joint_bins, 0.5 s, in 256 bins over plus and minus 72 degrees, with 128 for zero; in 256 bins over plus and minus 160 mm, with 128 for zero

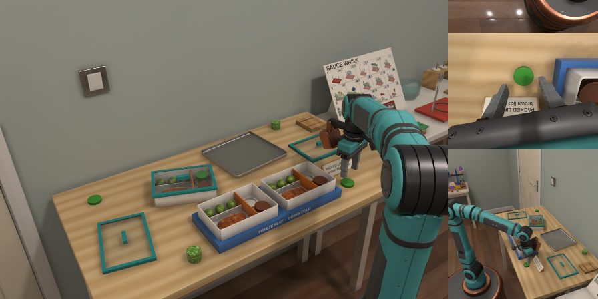R joints 37 -8 115 0 73 -50, 457 -303 57, 0 0 -100, -22 98 0, 56. Base. Camera -297 609 812, 74 -43 -51, -52 -85 -4

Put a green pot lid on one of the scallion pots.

128 129 133 128 121 128 130 128 128 128
